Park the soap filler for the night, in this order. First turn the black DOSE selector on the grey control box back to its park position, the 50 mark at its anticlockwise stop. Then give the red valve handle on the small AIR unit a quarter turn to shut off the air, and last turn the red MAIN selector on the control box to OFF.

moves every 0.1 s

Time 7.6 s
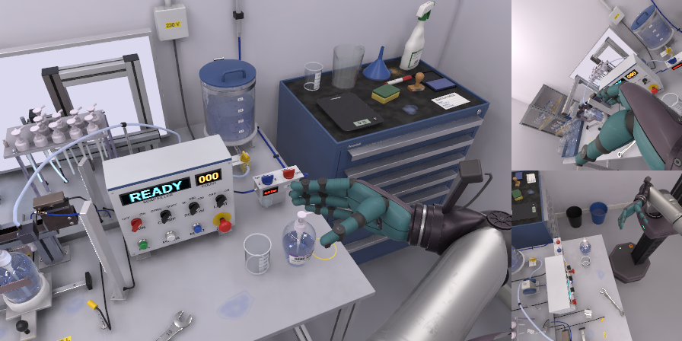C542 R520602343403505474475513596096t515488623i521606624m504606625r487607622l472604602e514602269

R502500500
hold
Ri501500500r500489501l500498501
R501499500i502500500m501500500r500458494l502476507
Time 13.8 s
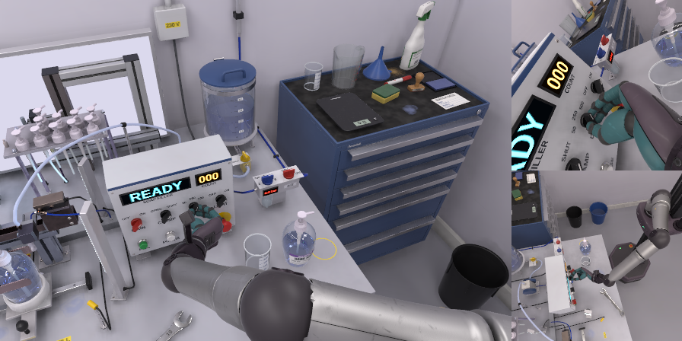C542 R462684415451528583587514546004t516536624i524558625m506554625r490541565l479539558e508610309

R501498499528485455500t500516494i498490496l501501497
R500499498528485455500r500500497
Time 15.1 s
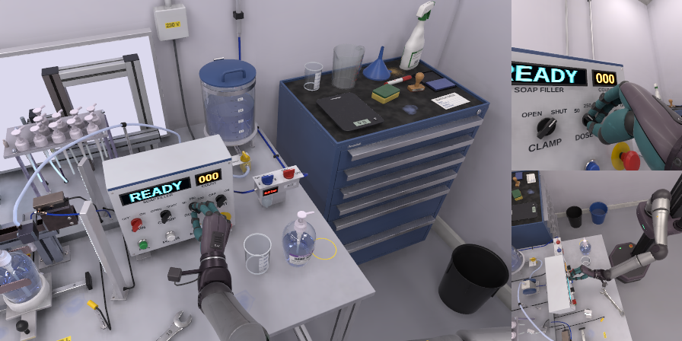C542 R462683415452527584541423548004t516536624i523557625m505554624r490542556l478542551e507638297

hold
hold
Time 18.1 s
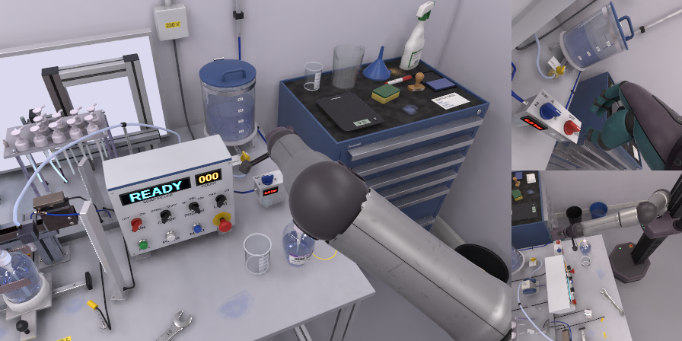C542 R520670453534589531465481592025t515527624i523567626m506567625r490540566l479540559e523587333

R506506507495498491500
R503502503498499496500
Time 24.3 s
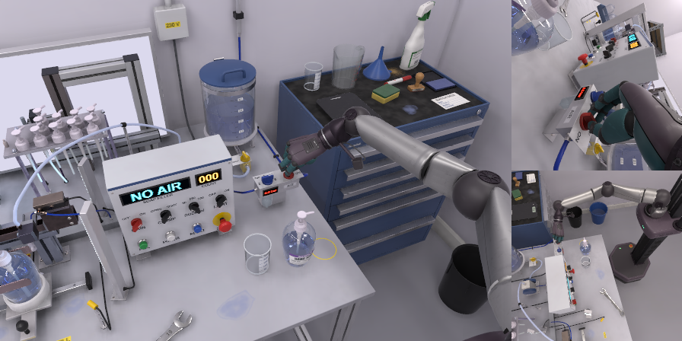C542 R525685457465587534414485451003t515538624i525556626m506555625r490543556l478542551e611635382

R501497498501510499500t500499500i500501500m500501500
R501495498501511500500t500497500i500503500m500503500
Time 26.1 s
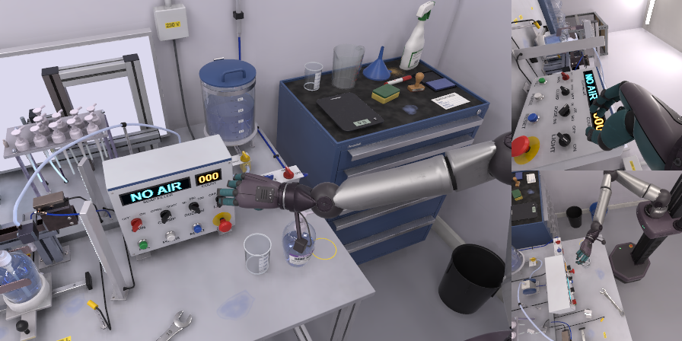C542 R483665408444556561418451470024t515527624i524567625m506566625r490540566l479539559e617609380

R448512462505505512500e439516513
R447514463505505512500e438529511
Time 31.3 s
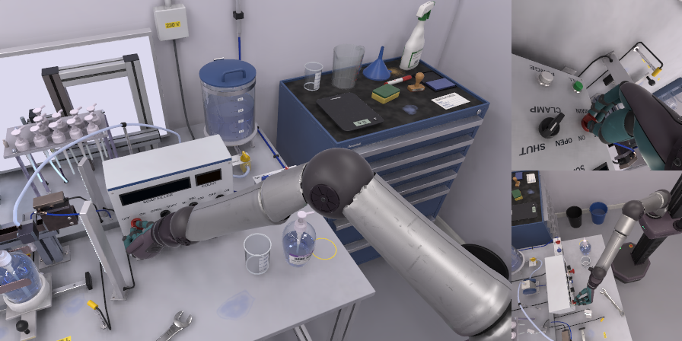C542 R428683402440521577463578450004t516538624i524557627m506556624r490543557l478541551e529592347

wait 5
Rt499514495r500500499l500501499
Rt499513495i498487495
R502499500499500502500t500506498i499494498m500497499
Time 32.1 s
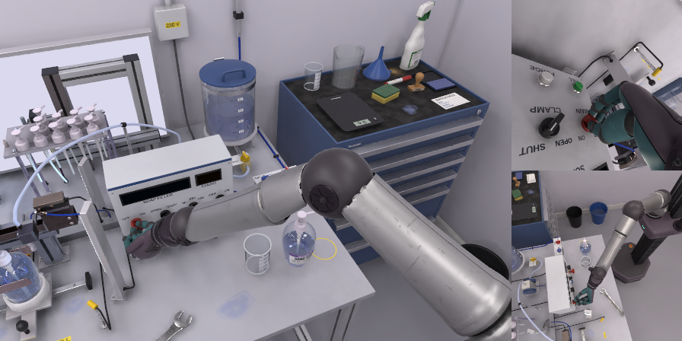C542 R428683402440521577463578450004t515538624i524557627m506556624r490543556l478542551e529592346

R502499501498500506500t501500500i499500500m500501500r500500501l500499501
R502499501497500509500t500498500i499502500m500503500r500500501
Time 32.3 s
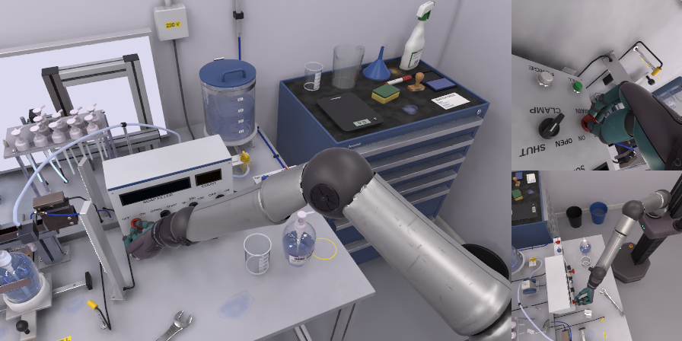C542 R428683402440520577461577449005t515538624i524558627m506557625r490543556l478542551e530592347

R502500500496500511500i500502500m500501500
R505499494497499510500m500501499
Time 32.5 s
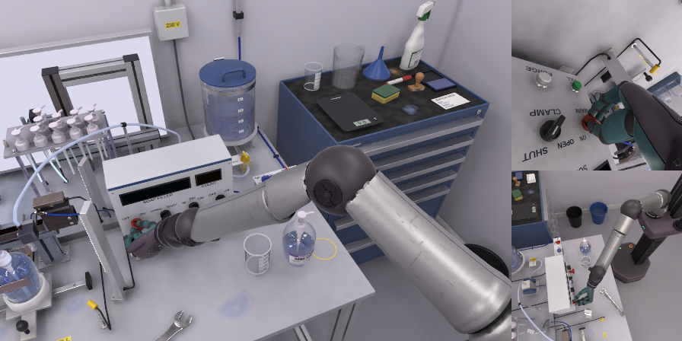C542 R428683402439518577457574448007t515538624i524560627m506559625r490543557l478541552e531593349

R509497486t501494501i500505500m500503500
R517493473499499503500t500481501i499517499m500518500r500500503l501498503
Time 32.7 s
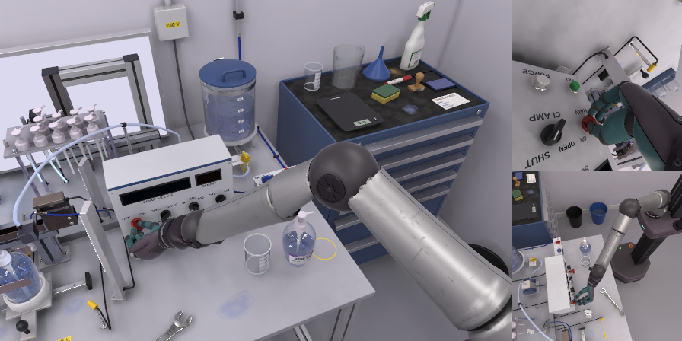C542 R429683401437516576454571447010t515535624i524561627m506560624r490543557l478541552e532592350

R524489462t500481500i499518498m500519500r500498506
R532485456i500513499m500513501r500499504l501499505
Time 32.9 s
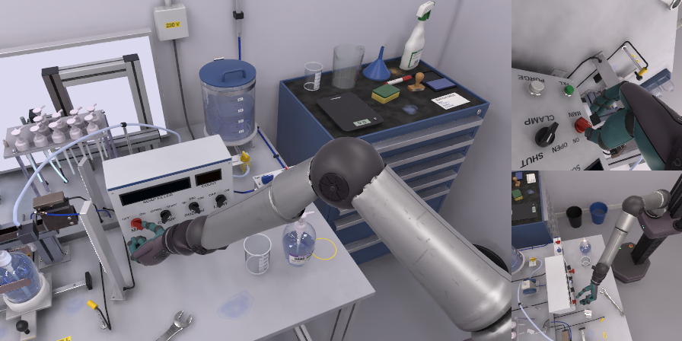C542 R433682395437516576453570446036t515522625i523574626m506573625r490542560l478539554e532586346

R537480455i501505499m500504500r500500503e505457464
R539475456500501500500i501500500r500500502l501500503e511456466
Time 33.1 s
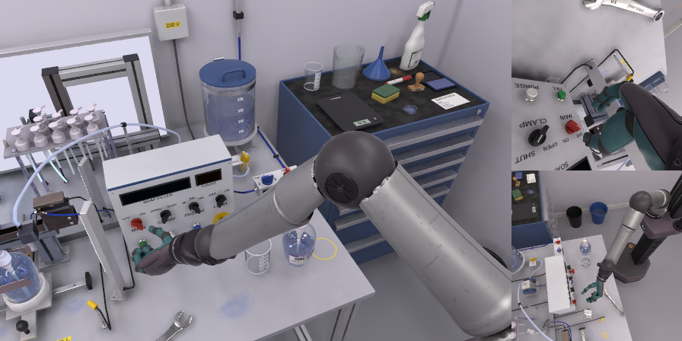C542 R438679387437516576453570446046t515517624i523578626m506578625r490542562l478539556e532579339

R540472459r500500502l500500502e516458468
R536473464l500500502e517463471
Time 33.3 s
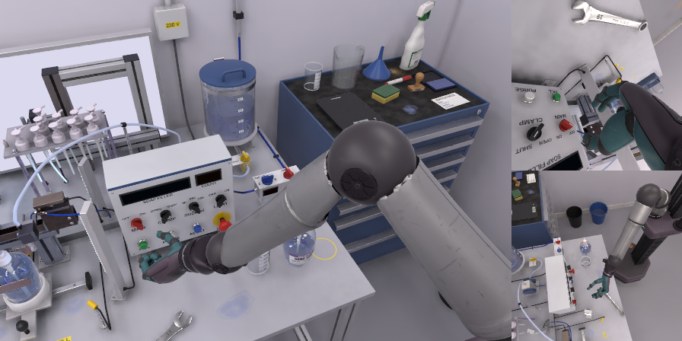C542 R445674380437516576453570446046t515516624i524578625m506577625r490542564l479539558e535571334

R530476472r500499501l500500502
R520483481r500499501
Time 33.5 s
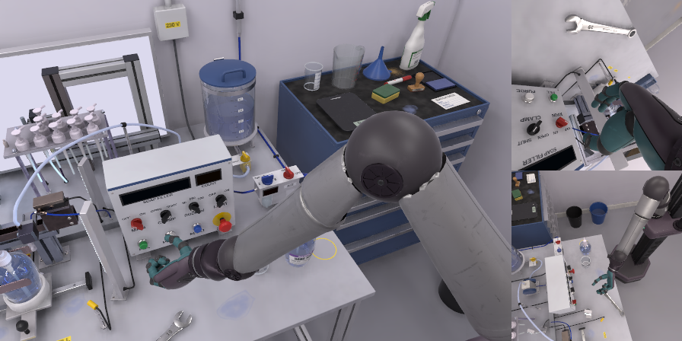C542 R451670374437516576453570447046t515516624i524578625m506577625r490542564l478539559e538565329

R511490490
Rr500499501
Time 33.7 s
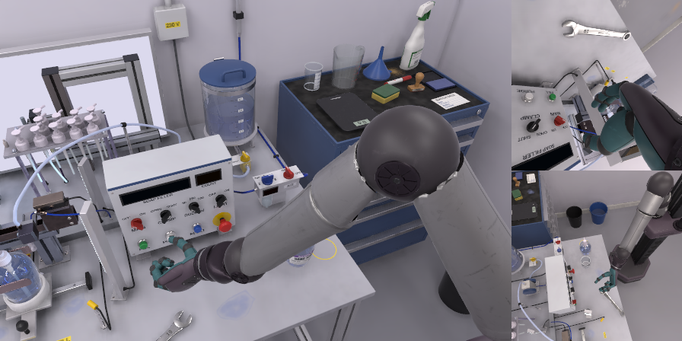C542 R453668372437516576453570446046t515516624i524577625m506577625r490541565l478539560e540563327

hold
hold
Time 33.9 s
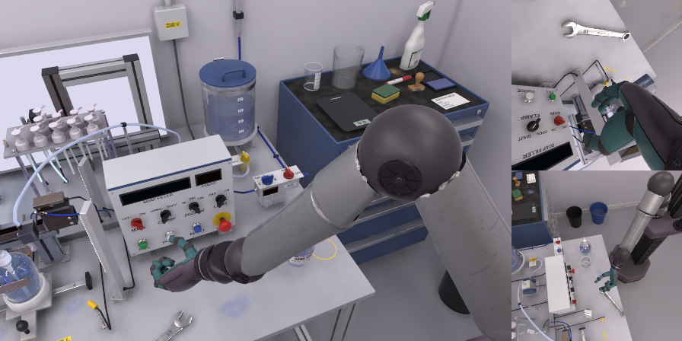C542 R453668372437516576453570447046t515516624i524577625m506577625r490540565l478539560e540563327

hold
hold
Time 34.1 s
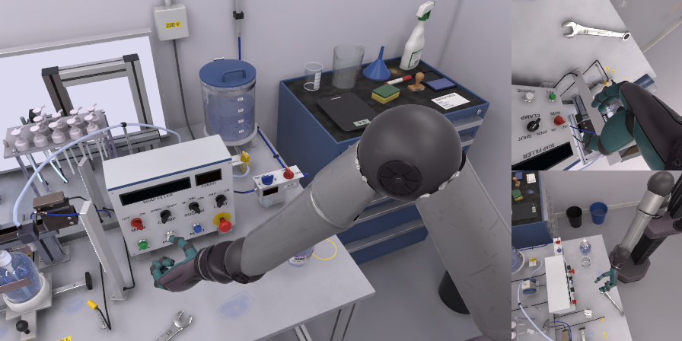C542 R453668372438516576453570447046t515516624i524577625m506577625r490540566l478539560e540563327

hold
hold
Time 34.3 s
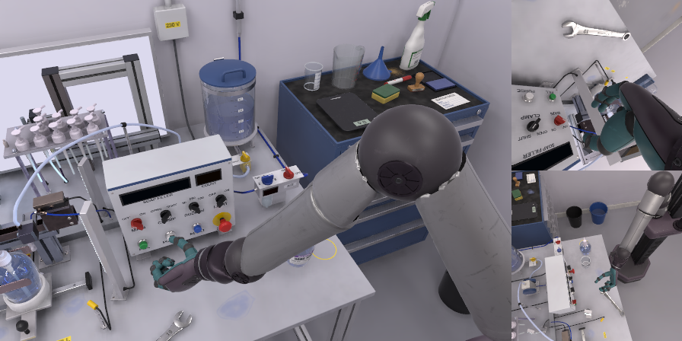C542 R453668372438516576453570447046t515516624i524577625m506577625r490540566l478539560e540563327

hold
hold
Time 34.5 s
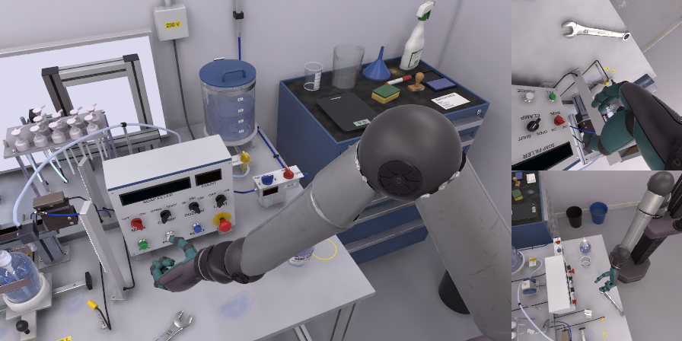C542 R453668372438516576453570447046t515516624i524577625m506577625r490540566l478539560e540563327

done
